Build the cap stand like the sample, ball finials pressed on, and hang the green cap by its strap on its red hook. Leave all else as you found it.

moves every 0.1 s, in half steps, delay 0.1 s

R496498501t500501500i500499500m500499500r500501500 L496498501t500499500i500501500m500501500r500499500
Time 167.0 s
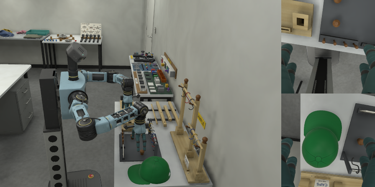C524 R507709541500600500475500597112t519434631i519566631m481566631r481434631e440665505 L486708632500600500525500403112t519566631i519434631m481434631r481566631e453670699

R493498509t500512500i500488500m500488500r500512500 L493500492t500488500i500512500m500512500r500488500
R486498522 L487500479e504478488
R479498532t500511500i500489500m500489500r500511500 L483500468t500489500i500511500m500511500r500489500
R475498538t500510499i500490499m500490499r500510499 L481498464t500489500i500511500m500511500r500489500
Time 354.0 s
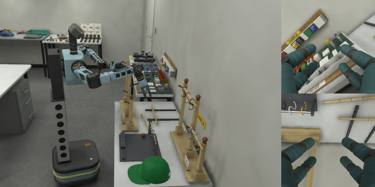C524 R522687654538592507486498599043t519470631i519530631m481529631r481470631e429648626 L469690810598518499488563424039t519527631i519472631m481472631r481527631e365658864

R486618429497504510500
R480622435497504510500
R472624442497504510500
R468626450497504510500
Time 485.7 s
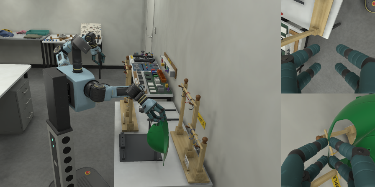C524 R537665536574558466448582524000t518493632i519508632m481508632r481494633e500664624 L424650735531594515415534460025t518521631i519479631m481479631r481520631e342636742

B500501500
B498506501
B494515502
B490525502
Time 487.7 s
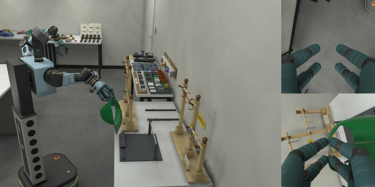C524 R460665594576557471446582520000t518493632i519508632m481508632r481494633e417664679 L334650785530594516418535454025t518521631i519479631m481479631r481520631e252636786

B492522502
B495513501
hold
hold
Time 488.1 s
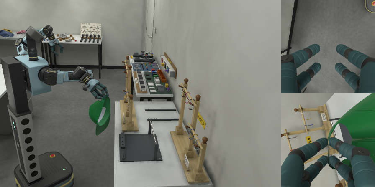C524 R451664600577557471446582520000t518493632i519508632m481508632r481494633e408664685 L323650790530594517418535454025t518521631i519479631m481479631r481520631e242635791

hold
hold
hold
hold
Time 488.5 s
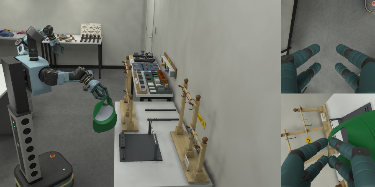C524 R452665600576558471446582520000t518493632i519508632m481508632r481494633e407664685 L324650790530594517418534454025t518521631i519479631m481479631r481520631e241636791

hold
hold
hold
hold
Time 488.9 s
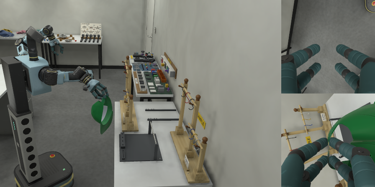C524 R451665600577558471446582520000t518493632i519508632m481508632r481494633e407664685 L324650790530594517418534454025t518521631i519479631m481479631r481520631e241636791

hold
hold
hold
R498494511498502501500
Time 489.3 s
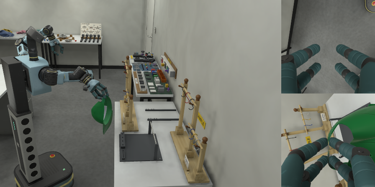C524 R451665600577558471446582520000t518493632i519508632m481508632r481494633e407664685 L324650790530594517418534454025t518521631i519479631m481479631r481520631e241636791

R498486524496504499500
R495476542494508500500
R496468556489510499500
R495460572487514500500e436538554
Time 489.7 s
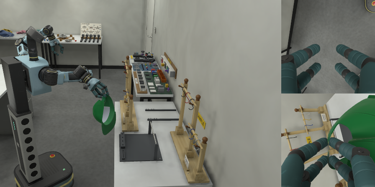C524 R451663603576557469446582520000t518493632i519508632m481508632r481494633e405666688 L324650790530594517418534454025t518521631i519479631m481479631r481520631e241636791

R496454586485516501500e434566542
R491450603484516501500e438590522
R485448615483516500500e446604497
R476454627483512500500e452600485
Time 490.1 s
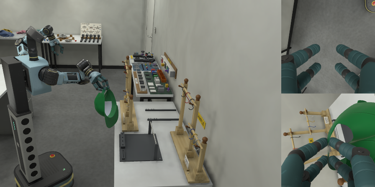C524 R450656617572555458447583518000t518493632i519508632m481508632r481494633e394675696 L324650790530594517418534454025t518521631i519479631m481479631r481520631e241636791

R470464633487506498500e459584480
R463478638490500495500e456572483
R461488638492494494500e449558492
R462500640496486493500e451554487
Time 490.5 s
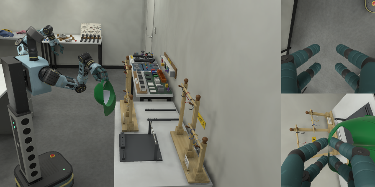C524 R446649638570550449449585513000t518493632i519508632m481508632r481494633e387690693 L324650790530594517418534454025t518521631i519479631m481479631r481520631e241636791

R465508639499482492500e448548490
R472518639501478489500e447546489
R478524639502474489500e457546481
R485530641504470488500e466544474
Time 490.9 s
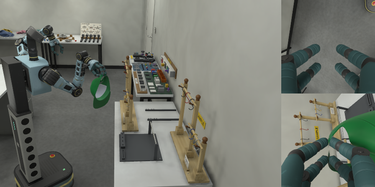C524 R440650662577544453453588507000t518493632i519508632m481508632r481494633e378698692 L324650790530594517418534454025t518521631i519479631m481479631r481520631e241636791

R491534641506468485500e478542465
R499538638506468485500e482538466
R505540638506466485500e477532470
R509542637507466485500e483528470
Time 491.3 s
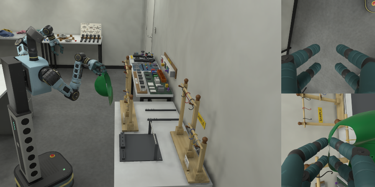C524 R439654686586538467460592501000t518493632i519508632m481508632r481494633e373706687 L324650790530594517418534454025t518521631i519479631m481479631r481520631e241636791

R513542637507464485500e497524467
R517544636509464482500e504520469
R523544634507464483500e504516473
R526544631509464482500e501512478
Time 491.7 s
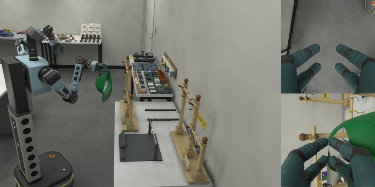C524 R441661709594530485469595498000t518493632i519508632m481508632r481494633e371710682 L324650790530594517418534454025t518521631i519479631m481479631r481520631e241636791

R530542623507466483500e505508484
R539538607507470485500e513502489
R551530586505476490500e521496495
R561520555504484492500
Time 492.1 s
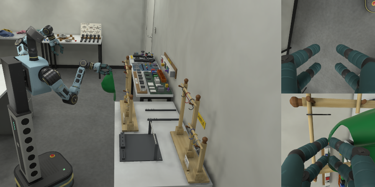C524 R446668730598521503479598497000t518493632i519507632m481508632r481494633e372711679 L324650790530594517418535454025t518521631i519479631m481479631r481520631e241636791

R565512530
R559506511
R547502503
R531500498
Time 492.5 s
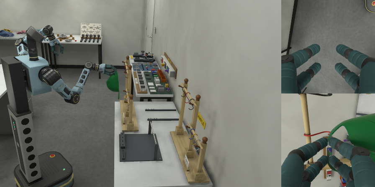C524 R455670739598518510483598497000t518493632i519507632m481508632r481494633e376709680 L324650790530594517418535454025t518521631i519479631m481479631r481520631e241636791

hold
hold
hold
hold
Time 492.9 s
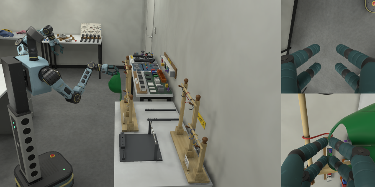C524 R459671739598518510483598497000t518493632i519507632m481508632r481494633e378708680 L324650790530594517418535454025t518521631i519479631m481479631r481520631e241636791

hold
hold
R501498496
hold
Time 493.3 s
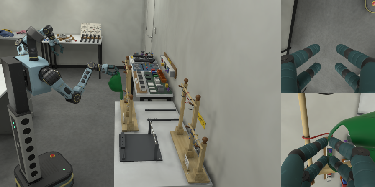C524 R459671739598518510483598497000t518493632i519507632m481508632r481494633e378708680 L324650790530594517418534454025t518521631i519479631m481479631r481520631e241636791

hold
hold
R501500496
hold
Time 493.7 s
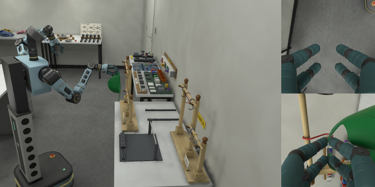C524 R459671739598518510483598497000t518493632i519507632m481508632r481494633e378708680 L324650790530594517418534454025t518521631i519479631m481479631r481520631e241636791

hold
hold
hold
hold
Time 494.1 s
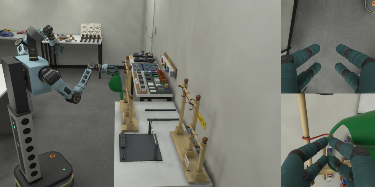C524 R459671739598518510483598497000t518493632i519507632m481508632r481494633e378708680 L324650790530594517418534454025t518521631i519479631m481479631r481520631e241636791

hold
R514500497
R528500497
R541502496502498499500
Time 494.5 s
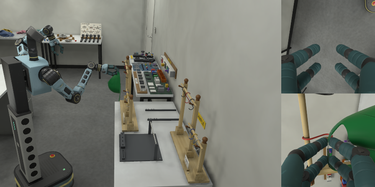C524 R460671739598518510483598497000t518493632i519507632m481508632r481494633e378708680 L324650790530594517418534454025t518521631i519479631m481479631r481520631e241636791

R546504497
R544504500
R542502498
R538500500
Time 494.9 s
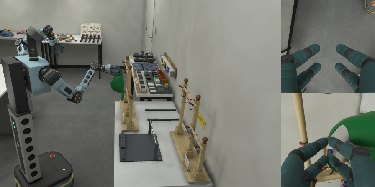C524 R467671739598517511483598497000t518493632i519507632m481508632r481494633e381707680 L324650790530594517418534454025t518521631i519479631m481479631r481520631e241636791

R534500499
R532500500
R532500500
R525506500e518490498
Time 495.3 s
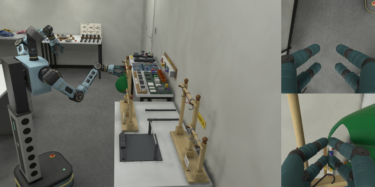C524 R473672739598517511483598498000t518493632i519507632m481508632r481494633e384705680 L324650790530594517418535454025t518521631i519479631m481479631r481520631e241636791

R519512500
R510518499
R503520497
R501516496
